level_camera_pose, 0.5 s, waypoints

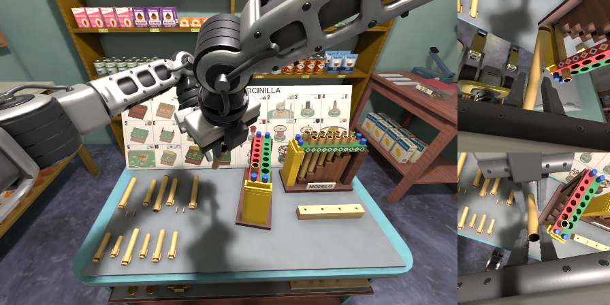R -12 242 314, -4 91 41, 81 -22 55, 18. L -32 301 369, 36 81 -47, 88 -14 45, 27. Base. Head 0 39. Camera 552, 0 63 78, 100 0 0
R497560328496591541581478555018 L492575342536581453588486545027 B500500500 E500500

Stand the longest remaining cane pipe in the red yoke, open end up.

R499558330497592538578478559013 L483576349529588464591485538027
